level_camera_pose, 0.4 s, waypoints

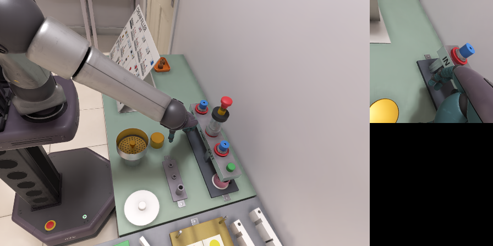R 89 601 465, 0 100 0, 53 0 85, 68, tips 15 5 125, 24 88 125, 7 88 125, -10 40 66, -22 39 60. Base. Camera 1476, 15 75 64, 98 -19 0
R522650366500600500553500585068t500500500i500500500m500500500r500500500l500500500 B500500500

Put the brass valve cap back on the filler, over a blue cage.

R519650366500600500543500591068r500501499
